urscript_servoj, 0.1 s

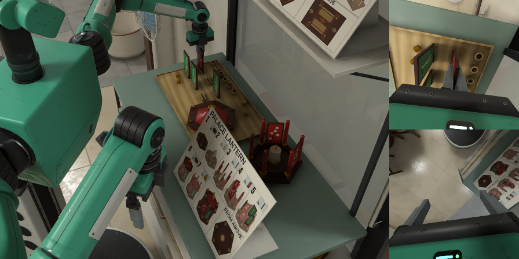R joints 100 47 -66 116 -68 114 -104, 456 -207 1308, 0 0 -100, 0 100 0, 110. L joints 96 110 -116 78 92 -69 -82, 238 835 941, 1 1 -100, 76 65 1, 5. Torso joints 741. Base. Camera 733 -708 2064, -23 68 -70, 95 31 -2
servoj([1.7443, 0.8156, -1.1521, 2.0296, -1.1955, 1.9927, -1.8206]) # right
rq_move(0) # right
servoj([1.6781, 1.9260, -2.0249, 1.3683, 1.6045, -1.2060, -1.4226]) # left
rq_move(243) # left
set_torso([0.741])
set_base([0.000, 0.000, 0.0000])

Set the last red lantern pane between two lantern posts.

servoj([1.7441, 0.8173, -1.1515, 2.0304, -1.1954, 1.9925, -1.8217]) # right
servoj([1.6482, 1.9612, -1.9135, 1.4589, 1.5705, -1.2885, -1.3645]) # left
rq_move(255) # left
